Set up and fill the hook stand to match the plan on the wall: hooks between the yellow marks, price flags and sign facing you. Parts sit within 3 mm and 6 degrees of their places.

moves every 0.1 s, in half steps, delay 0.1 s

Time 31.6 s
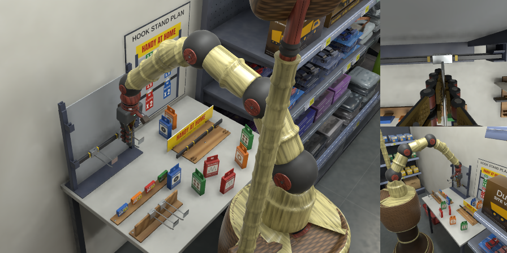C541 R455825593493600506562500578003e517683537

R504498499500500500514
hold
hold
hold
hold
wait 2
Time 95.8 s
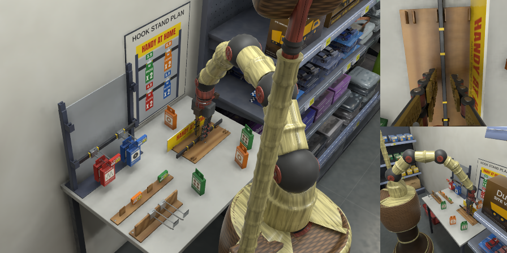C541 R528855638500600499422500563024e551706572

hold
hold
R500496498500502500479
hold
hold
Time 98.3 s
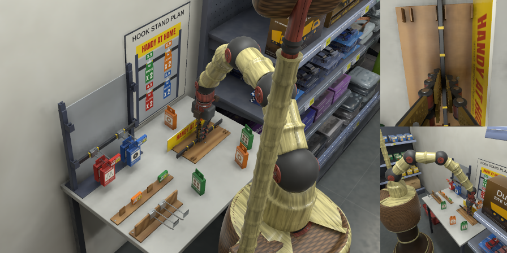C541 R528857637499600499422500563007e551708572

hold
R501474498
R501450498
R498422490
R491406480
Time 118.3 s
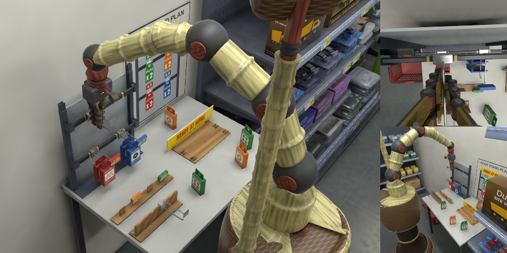C541 R433780566495600506562498578003e519663515

hold
hold
hold
hold
hold
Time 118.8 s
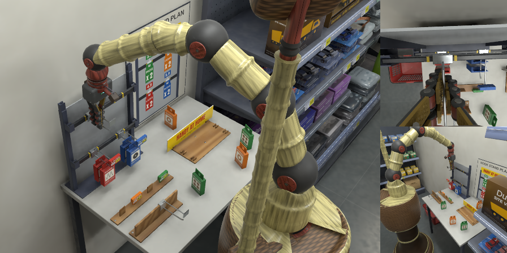C541 R433780566495600506562498578003e519663515

hold
hold
hold
hold
R504498499500498500514
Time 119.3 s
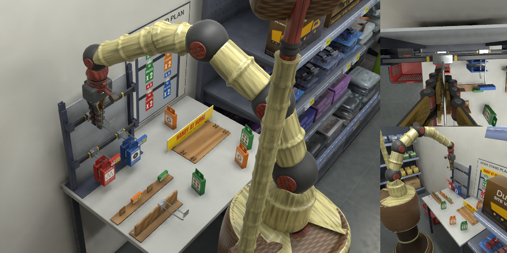C541 R433780566495600506562498578003e519663515

hold
hold
hold
hold
hold
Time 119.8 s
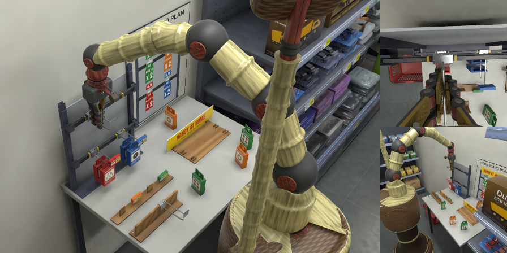C541 R433780566495600506562498578005e519663515

hold
hold
R502496500
hold
hold
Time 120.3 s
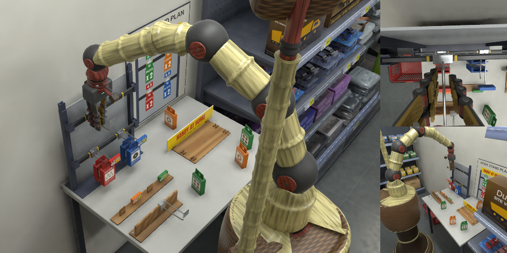C541 R433780566495600506562498579020e519663515

hold
R505466497
R507434494
R509410494
R515408488500502500504
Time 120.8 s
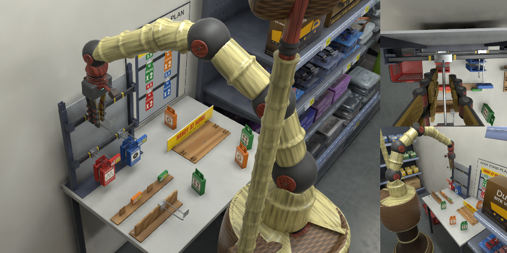C541 R433774566494600506562498579020e521660513

R531414476
R551428458500500498500
R576454441
R590484433498500499500
R588530440
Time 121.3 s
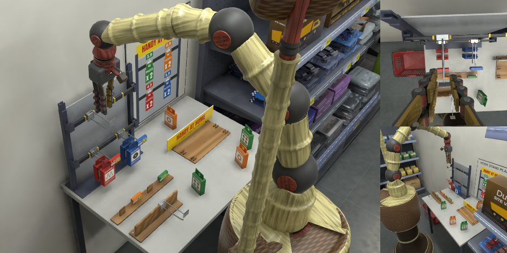C541 R444755557495600507562498578024e535648505

R577570455
R567594464497500497500
R562598469
R564598467498500499500
R568594466498500499500
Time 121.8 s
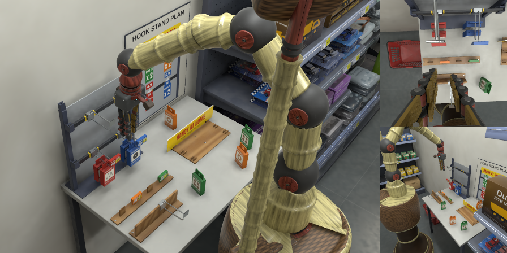C541 R464773545496600505562499578024e544645500

R568594466
R566594467498500499500
R564596467
R564596467
R566596467498502500500
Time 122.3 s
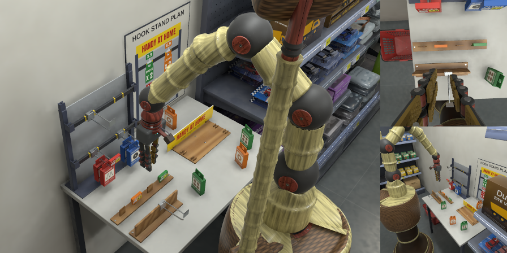C541 R481800536497600503562499578024e542650501

R564592467
R558584470500500498500
R549572475
R537552482498500500500
R528532487
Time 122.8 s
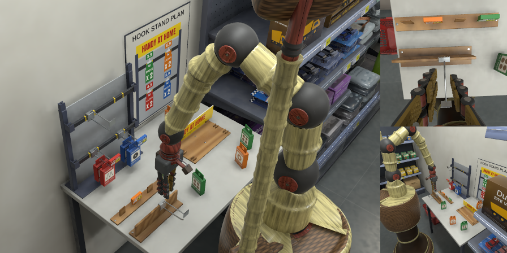C541 R496825528498600502563499578024e535660505

R515514494
hold
hold
R502496500
hold
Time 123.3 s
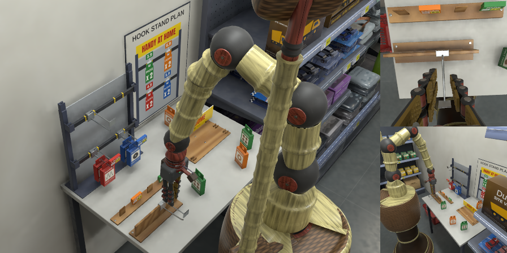C541 R500830526498600502563500578024e534662507

hold
hold
hold
hold
R502518500500500500492
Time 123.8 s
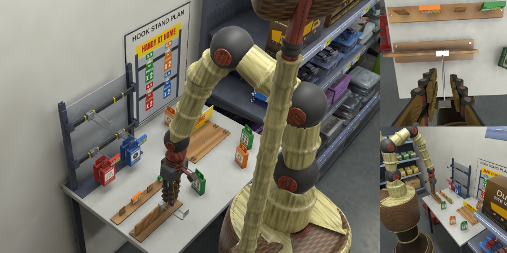C541 R500830526498600502563500578024e534662507

R502538500
R503550497
R502550500
R504548499
R502546500502500501500
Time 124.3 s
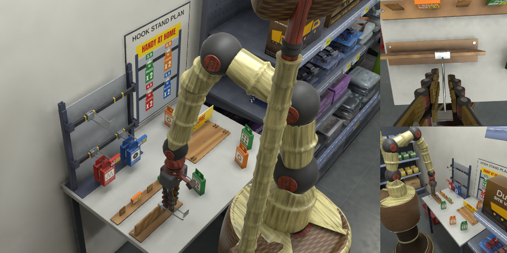C541 R500840526498600501563500578016e527670511

R504538499
R502528500
R502514500
hold
hold
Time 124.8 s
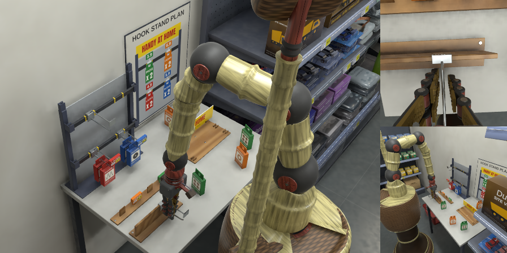C541 R500850526498600502563500578016e522678513

R504496499500500500484
hold
R502496500
hold
hold
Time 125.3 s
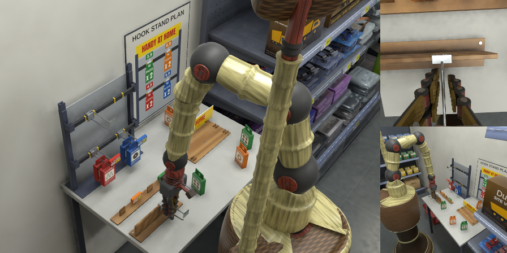C541 R500850526498600502563500578016e522678513

hold
hold
hold
hold
hold
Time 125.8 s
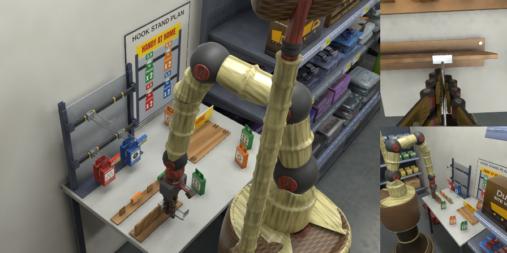C541 R500850526498600502563500578003e522678513

hold
hold
R502476500
R502454500
R502442500
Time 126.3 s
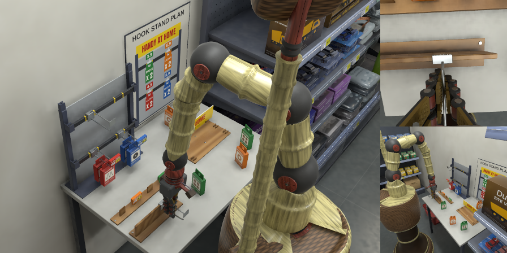C541 R500848526498600502563500578003e523677513

R501436504
R487424522
R472416544
R463414563
R457418573
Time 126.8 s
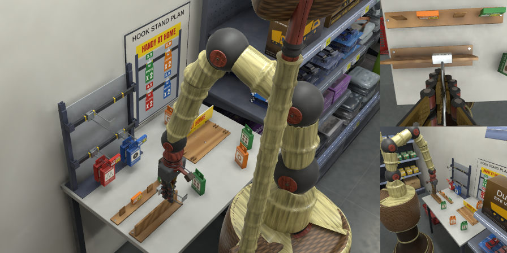C541 R497830531498600502563500578003e532663509

R454418576
R454420576500500500500
R453420574
R455420574
R453418574
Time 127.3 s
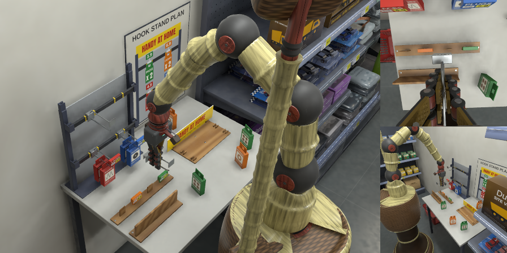C541 R483809551498600501563500578003e537656512

R455418576
R455420576
R455420574
R453420574
R455420574
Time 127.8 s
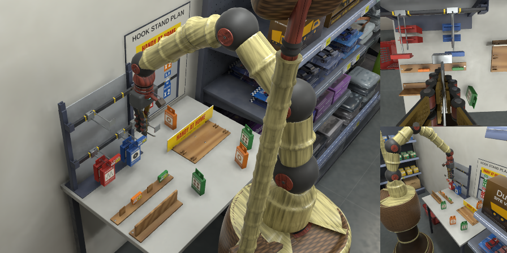C541 R470787572498600501563500578003e537655517

R461428566
R467438556
R478454541
R486468526
R495484512
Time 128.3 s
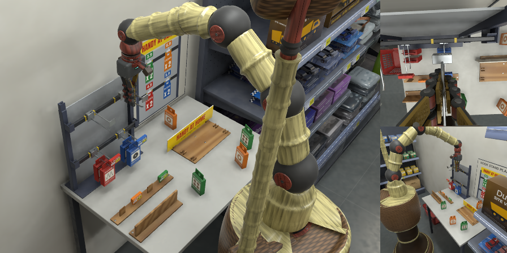C541 R459770589498600501563500578003e533657524

R500492502
R504496499500500500500
hold
hold
hold
